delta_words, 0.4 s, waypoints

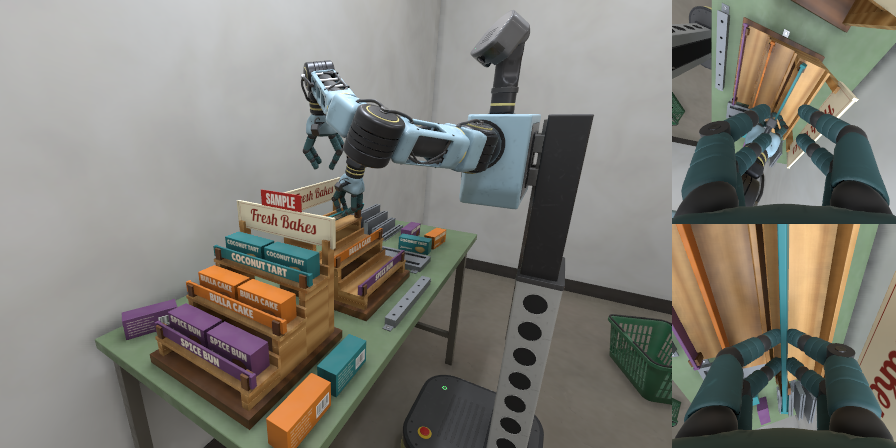R 31 309 1096, -20 95 23, -80 -29 53, 0, tips 19 -8 130, 19 8 130, -19 8 130, -19 -8 131. L -30 124 939, 5 97 24, -98 0 19, 28, tips 19 22 131, 19 -22 131, -19 -22 131, -19 22 131. Base. Camera 532, 0 31 95, 100 0 0

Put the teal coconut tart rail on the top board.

R left 3 down 1 away 2 tipnear 6 tipright 9 open 1t500514493i500479488m500477487r500523487 L right 0 close 1t500500500i500500500m500501500r500500500 B500500500
